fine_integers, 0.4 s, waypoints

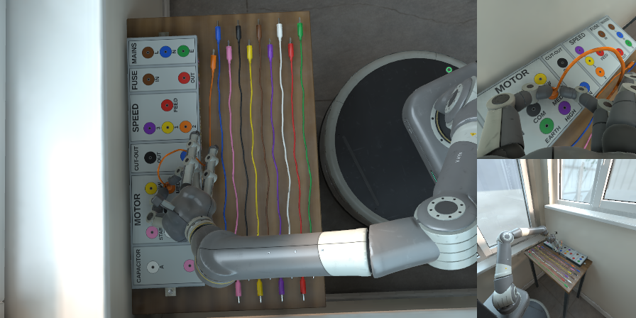R 726 -150 67, 17 -68 -71, -91 -39 16, 11, tips 0 -19 158, 30 120 162, 0 15 159, -30 120 162. Base. Camera 614 12 1373, -4 -11 -99, -90 43 -1
72569,-15028,6740,21269,-13133,7305,1098,0,-1925,15752,3034,11953,16162,0,1502,15935,-3034,11965,16153,0,0,0

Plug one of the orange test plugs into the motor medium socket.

72392,-14679,7183,21258,-13114,7293,1604,0,-2039,15725,3034,12489,15676,0,1843,16023,-3034,12319,15797,5,0,3
